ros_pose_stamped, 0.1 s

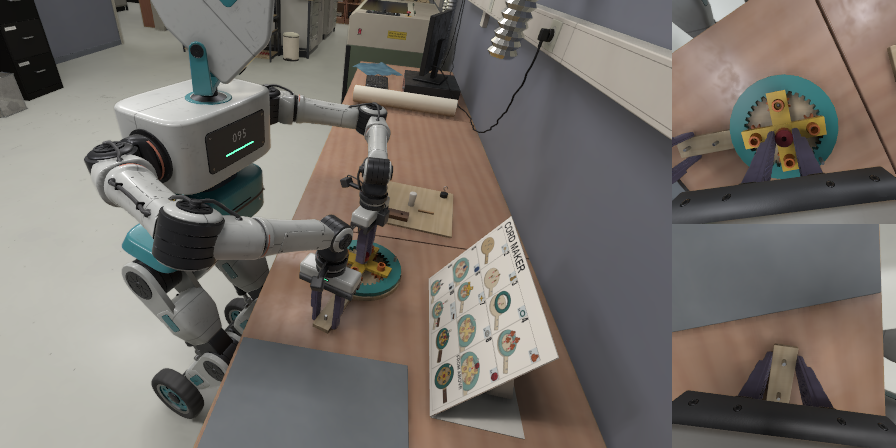R 449 -94 15, 0 0 -100, -100 1 0, 42. L 451 119 62, 0 0 -100, 6 100 0, 31. Base. Camera 690 -639 730, -32 74 -59, 89 45 8
right_pose: {position: {x: 0.4495, y: -0.0937, z: 0.0153}, orientation: {x: 0.705, y: -0.710, z: -0.001, w: 0.000}}
right_gripper: {position: 0.0418}
left_pose: {position: {x: 0.4509, y: 0.1188, z: 0.0618}, orientation: {x: -0.030, y: -1.000, z: 0.001, w: 0.001}}
left_gripper: {position: 0.0308}
base: {forward: 0.0000, left: 0.0000, turn_left: 0.000}

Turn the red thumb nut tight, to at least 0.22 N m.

right_pose: {position: {x: 0.4494, y: -0.0939, z: 0.0153}, orientation: {x: 0.706, y: -0.708, z: -0.001, w: 0.000}}
right_gripper: {position: 0.0319}
left_pose: {position: {x: 0.4509, y: 0.1187, z: 0.0593}, orientation: {x: -0.260, y: -0.966, z: -0.001, w: -0.001}}
left_gripper: {position: 0.0261}
base: {forward: 0.0001, left: 0.0000, turn_left: 0.000}
